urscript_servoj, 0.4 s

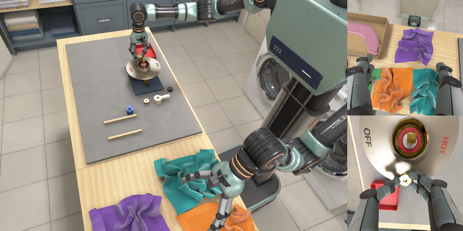R joints 14 53 71 50 -91 -18, 447 -600 112, 0 0 -100, 100 5 0, 14, tips 0 -18 144, 12 14 146, -12 13 146. L joints 24 0 113 0 -102 90, 603 237 279, 58 0 -82, 0 -100 0, 126, tips 0 75 145, 12 -74 147, -12 -74 147. Torso joints 792. Base. Camera 810 391 933, -33 -53 -78, -89 44 7
servoj([0.2358, 0.9202, 1.2388, 0.8813, -1.5929, -0.3078]) # right
rq_move(228) # right
set_thumb([0.000, -0.018, 0.144]) # right
set_index([0.012, 0.014, 0.146]) # right
set_middle([-0.012, 0.013, 0.146]) # right
servoj([0.4189, 0.0085, 1.9746, 0.0081, -1.7732, 1.5745]) # left
rq_move(0) # left
set_thumb([0.000, 0.075, 0.145]) # left
set_index([0.012, -0.074, 0.147]) # left
set_middle([-0.012, -0.074, 0.147]) # left
set_torso([0.792])
set_base([0.000, 0.000, 0.0000])

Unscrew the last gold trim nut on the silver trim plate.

servoj([0.2342, 0.9251, 1.2513, 0.8837, -1.6012, -1.2229]) # right
rq_move(254) # right
set_thumb([0.000, 0.004, 0.134]) # right
set_index([0.012, -0.004, 0.139]) # right
set_middle([-0.012, -0.006, 0.138]) # right
servoj([0.4168, 0.0131, 1.9767, 0.0130, -1.7729, 1.5767]) # left
set_base([0.000, 0.000, 0.0003])
